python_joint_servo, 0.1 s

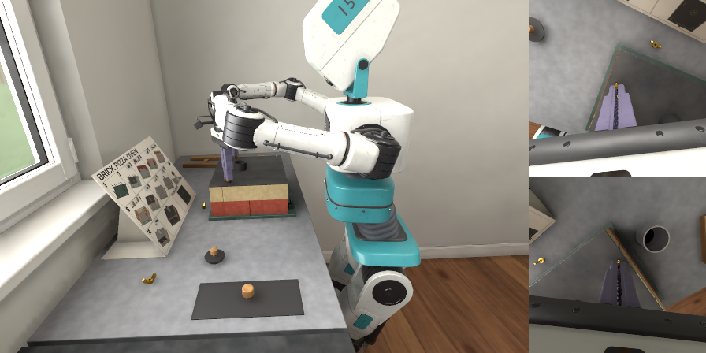R joints 113 43 -106 84 -73 91 74, 517 -265 154, 0 0 -100, -57 -82 0, 3. L joints 104 11 -90 79 103 -95 -72, 473 8 153, 0 0 -100, 63 -77 0, 3. Torso joints 356. Base. Camera 211 901 521, 14 -92 -37, -99 -14 -3
right.servo_j([1.973, 0.754, -1.853, 1.474, -1.281, 1.597, 1.295])
right.gripper.move(0.003)
left.servo_j([1.810, 0.191, -1.577, 1.387, 1.799, -1.653, -1.249])
left.gripper.move(0.003)
torso.move(0.356)
base.move(0.000, 0.000, 0.000)

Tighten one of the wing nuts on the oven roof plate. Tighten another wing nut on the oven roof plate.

right.servo_j([1.997, 0.746, -1.892, 1.476, -1.260, 1.579, 1.783])
right.gripper.move(0.000)
left.servo_j([1.785, 0.191, -1.540, 1.385, 1.768, -1.682, -1.734])
left.gripper.move(0.000)
